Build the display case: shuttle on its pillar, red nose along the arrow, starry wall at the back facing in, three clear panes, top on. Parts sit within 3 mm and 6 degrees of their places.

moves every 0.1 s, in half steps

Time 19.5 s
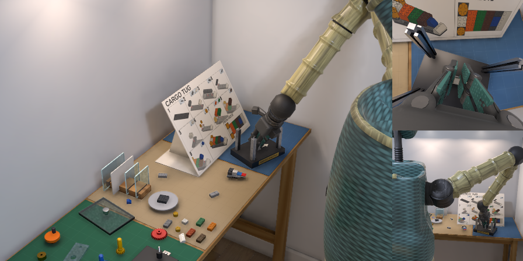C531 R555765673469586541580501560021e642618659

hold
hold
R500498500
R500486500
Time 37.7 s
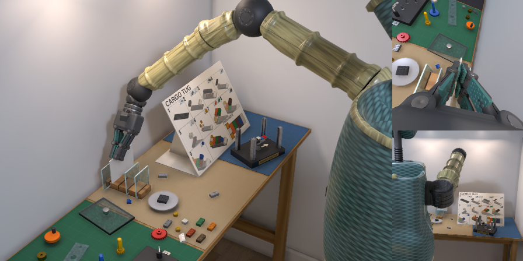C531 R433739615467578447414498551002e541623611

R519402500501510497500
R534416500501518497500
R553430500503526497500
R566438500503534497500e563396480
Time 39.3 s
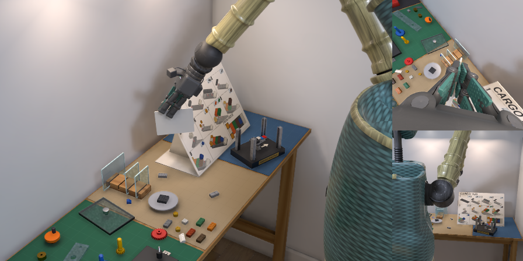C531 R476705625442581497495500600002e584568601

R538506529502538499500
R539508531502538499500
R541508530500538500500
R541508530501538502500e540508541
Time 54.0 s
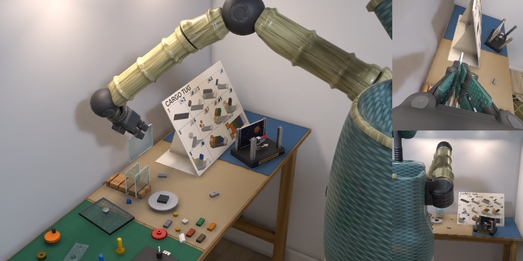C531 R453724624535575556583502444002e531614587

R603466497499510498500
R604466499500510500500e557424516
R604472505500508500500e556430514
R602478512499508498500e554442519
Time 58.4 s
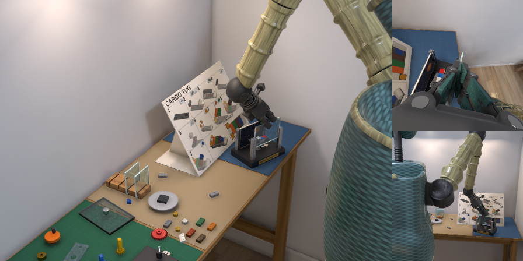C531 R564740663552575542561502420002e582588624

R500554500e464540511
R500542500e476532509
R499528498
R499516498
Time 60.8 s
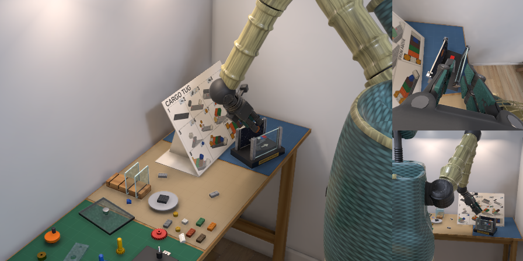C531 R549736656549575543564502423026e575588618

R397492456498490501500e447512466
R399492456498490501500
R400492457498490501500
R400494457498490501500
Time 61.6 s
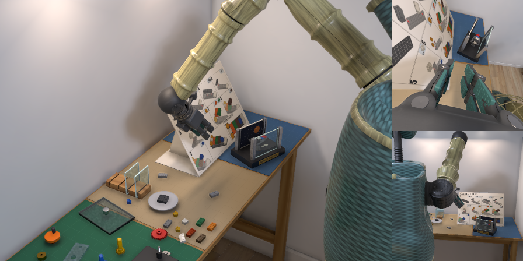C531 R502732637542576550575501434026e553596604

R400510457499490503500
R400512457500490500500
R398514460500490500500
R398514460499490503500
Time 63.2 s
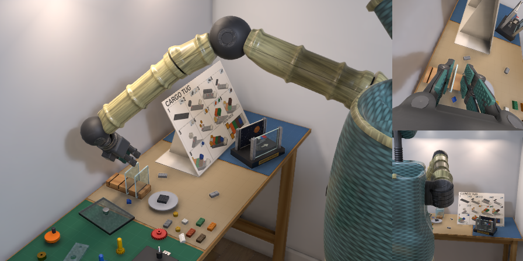C531 R444742612532577556586501449026e523629582

R500500500
hold
R501500502
hold
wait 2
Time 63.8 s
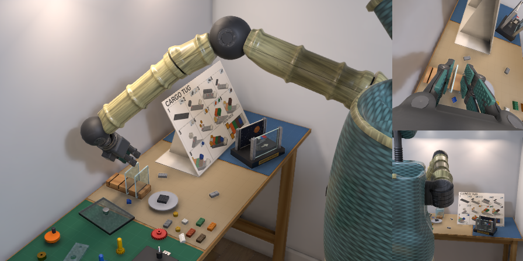C531 R444742613532577556586501449026e523629582

R503508501
R503516503
R505526507
R505534509
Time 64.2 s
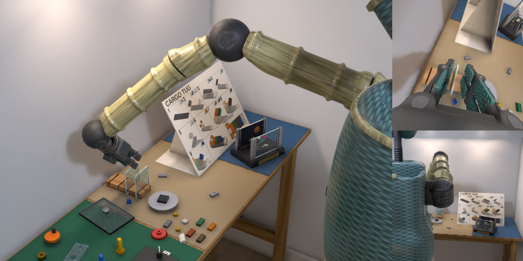C531 R444746614532577556586501449026e522631583

R504536505
R503534501
R500524500
R502516499
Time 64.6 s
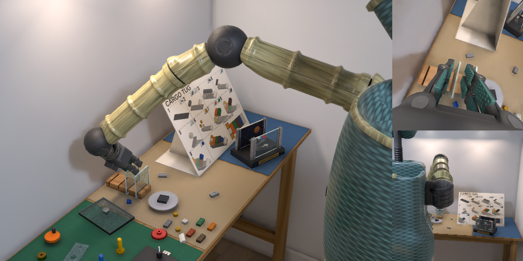C531 R444753614532577556586501449026e521636584

R500508500
hold
hold
R500498500499498503474
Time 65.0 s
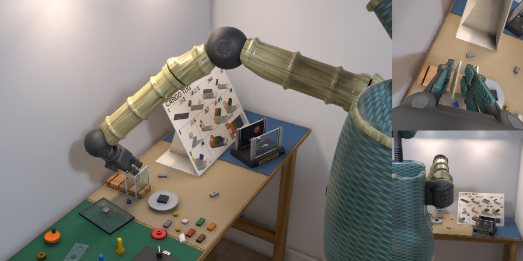C531 R444754614532577556586501449026e521637584

hold
R502498499500500500500
hold
hold
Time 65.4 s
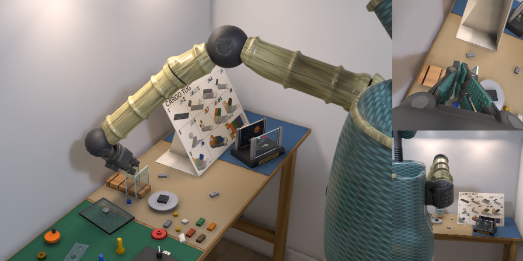C531 R445753614531577556586502449002e521636584

hold
R500492500
R500480500
R500454500
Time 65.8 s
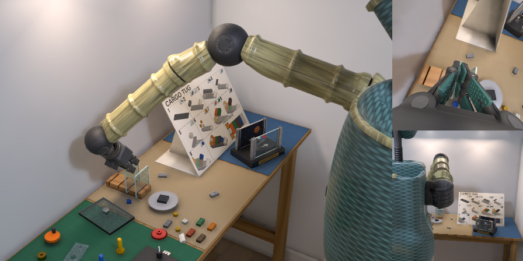C531 R445751614531577556586502450002e522635584

R502432499e514452497
R502408499e519436493
R506400500e525430498
R522408509502494499500e534422507
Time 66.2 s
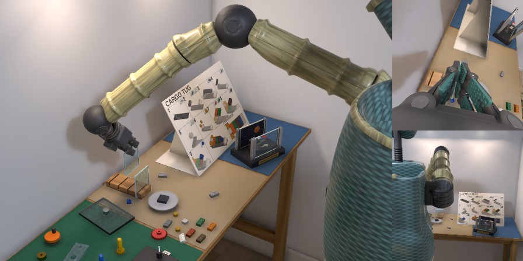C531 R446731614530577556587502450002e526622584

R544426516501488497500e545416512
R571446526501484497500
R588458532504480499500
R597466533504476499500
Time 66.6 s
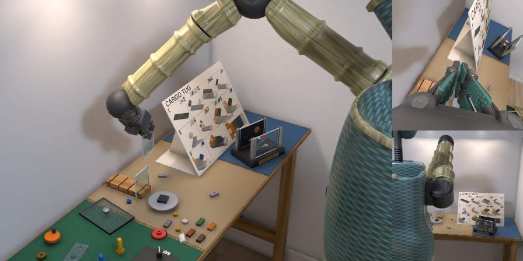C531 R462720620522575562593503463002e538603587

R597468533503476497500
R598468535503476497500e574422516
R598470537504476499500e574424512
R598472537504476499500
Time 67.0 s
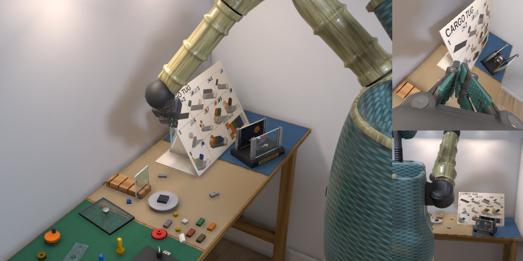C531 R480715627512573567598503479002e554585591

R597478539502476499500
R595490546501476497500
R591498552499474498500
R591504557497474499500
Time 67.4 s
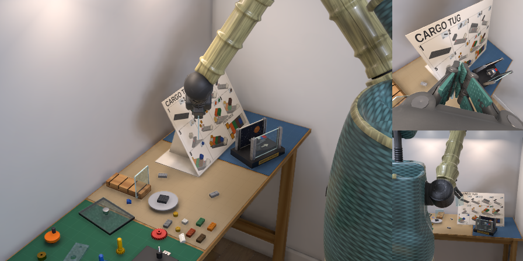C531 R503712638497573569600502502002e571574597

R591508559498476501500
R591510559498476501500
R591510557497476499500
R591508557497476499500
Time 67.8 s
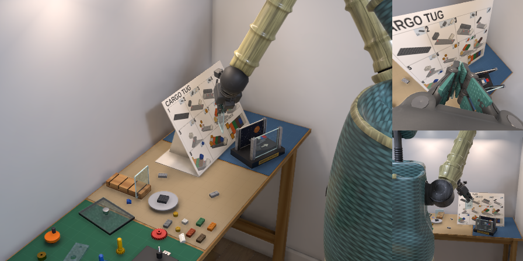C531 R522715651485574566598502520002e590570608

R591508557499476498500
R591508557499476498500
R591508557497476499500
R591508557497476499500e640518558
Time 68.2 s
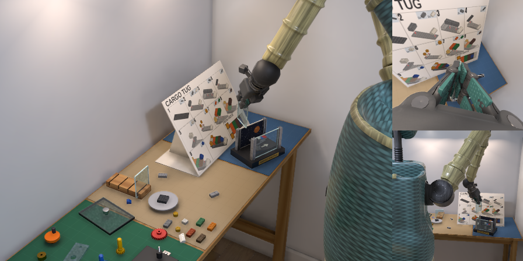C531 R542717664474575561593502538002e614570621

R592510556499476498500e644522550
R593510558500476500500e636522536
R588510555498476501500e628520524
R577514549497478499500e611524519
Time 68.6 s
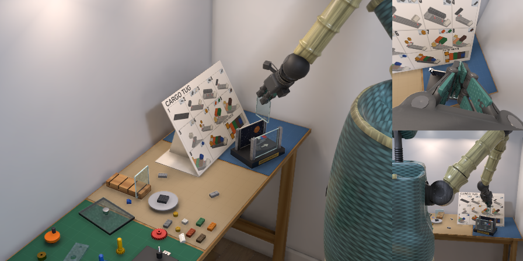C531 R559719675464575555585502553002e644576630

R565518540499482498500e586526516
R544520527501488497500e554524515
R522518513e526520514
R505510502e507510508
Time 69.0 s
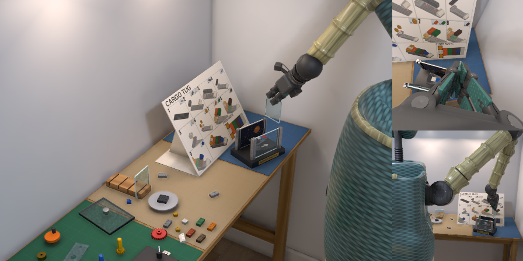C531 R569723682459575552579501561002e658581633

R499504498500500500500e499502503
Re497498499
hold
hold
hold
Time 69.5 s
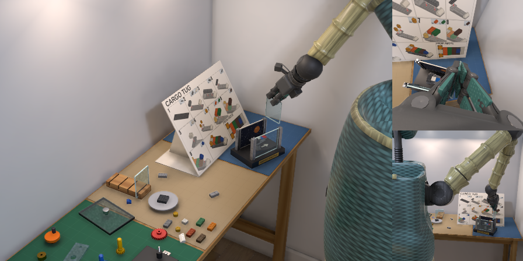C531 R570724682459576551580501561002e658582633

R499498498
R499496498
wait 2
R499500498
hold
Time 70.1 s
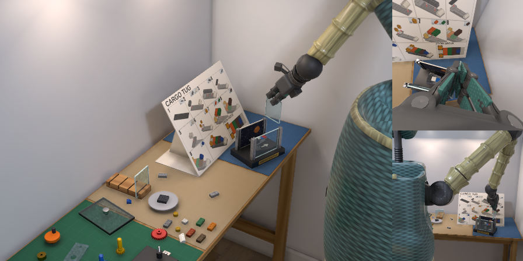C531 R570724682459575552580501561002e658581633

R499502498
R499506496
R499512496
R499518498499498498500
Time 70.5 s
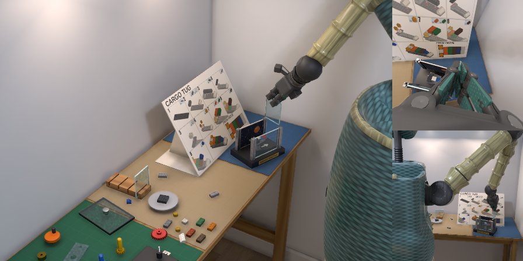C531 R569725681459576551580501561002e658583634

R500524500
R499532498
R499544498
R500556500e516560545
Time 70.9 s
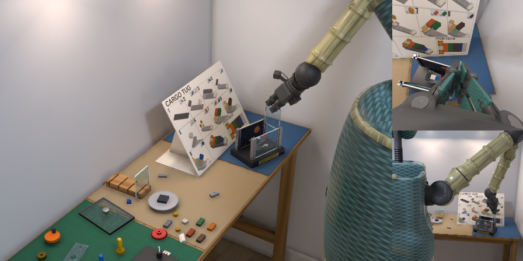C531 R569733681460576551579501561002e657588640

R500562500499500503500e520570548
R500564500e514570544
R501556497e508560535
R499542496e505546526
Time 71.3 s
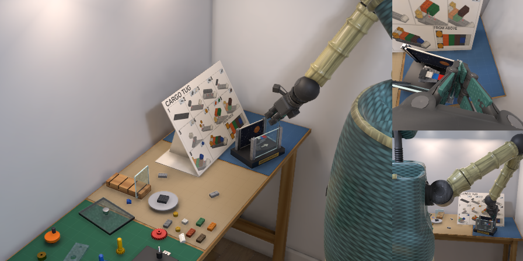C531 R569746682459576551579502561002e660603649

R499528496e502530518
R499516498e502520510
R499506498e501510504
Re499506503
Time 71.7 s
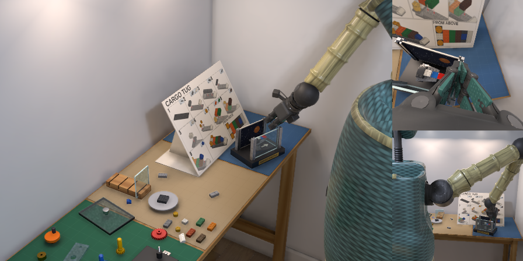C531 R569750682459576551579502561002e660607651

hold
hold
hold
R499506498499500498520
hold
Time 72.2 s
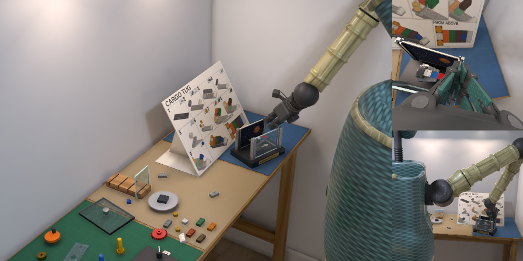C531 R569750682459576551579502561002e659607651

hold
hold
hold
hold
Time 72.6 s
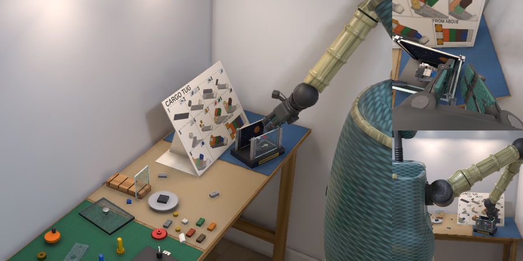C531 R569751682460576551579501561026e659607652

R499490498
R500476500
R497452497e501458474
R491428493500502500500
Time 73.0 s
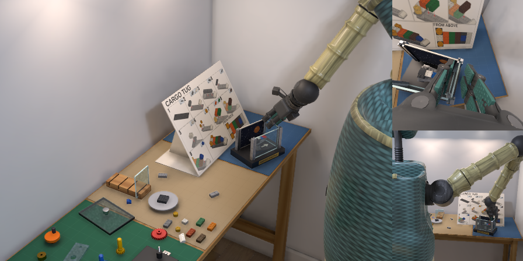C531 R569746682460576551579501561026e659602649

R477426485500506500500
R453444470500514500500
R430468459499520498500
R414486450499522498500e376472485
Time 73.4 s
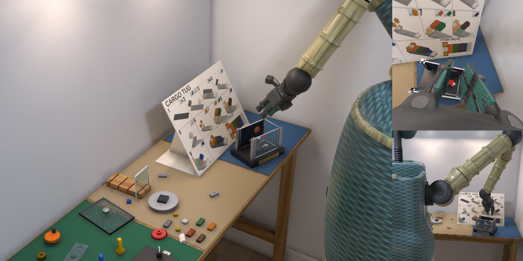C531 R560733676464576554585502553026e645589641

R407492442497524499500e369482484
R408494440497526499500e364486477
R406494440497526499500e365486468
R405494443497524499500
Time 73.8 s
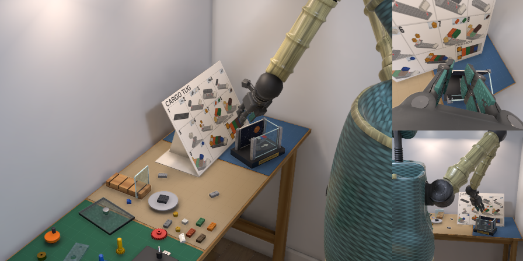C531 R540732663476578558593502536026e616585636

R407494442498524501500
R409494441498526501500e385498452
R409494441498526501500e393504451
R407496442498524501500e400510451
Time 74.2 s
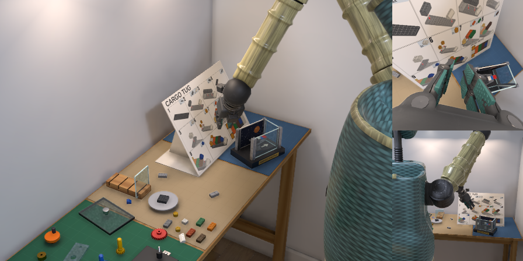C531 R520731651488579560598502517026e590584625

R407502442500524500500e400518453
R407506442500526500500
R407510442500526500500
R407512442502526499500
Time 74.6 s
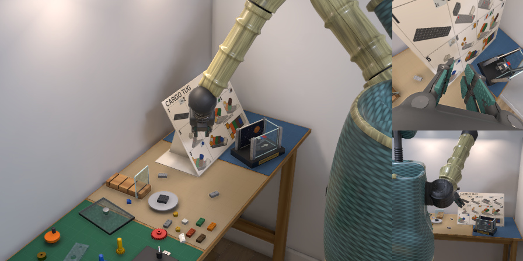C531 R500732638500579561600502498026e569589615

R409514441502528499500
R409514441503528501500
R408514444503526501500
R409514443503526501500
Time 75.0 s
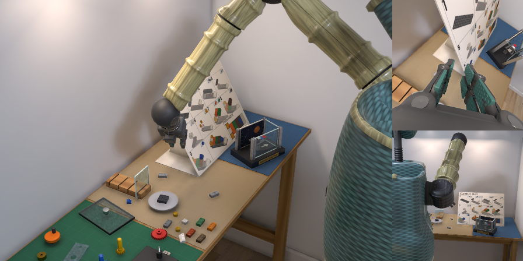C531 R480735625513578561597502477026e550600605

R409514441502526499500
R407514442502526499500
R413516446503526501500
R423520451503522501500
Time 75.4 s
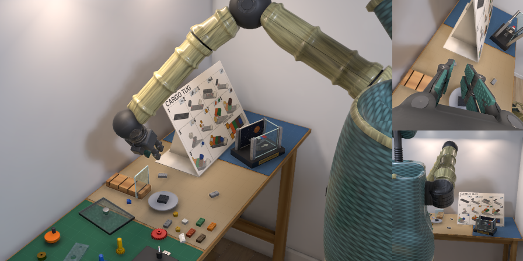C531 R463737614524578558592501460026e535615595

R442522463500516500500e453556459
R467520478500510500500e471538472
R486512490e486518486
R497506497e497506499
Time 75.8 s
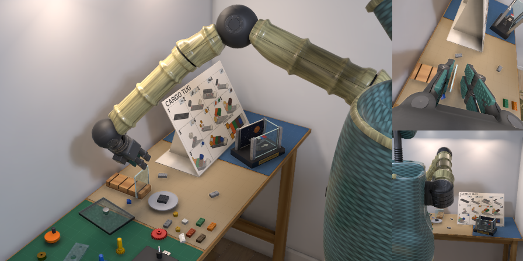C531 R452742607531577555586501450026e527624588

R500502500501500502500
hold
hold
R500498500
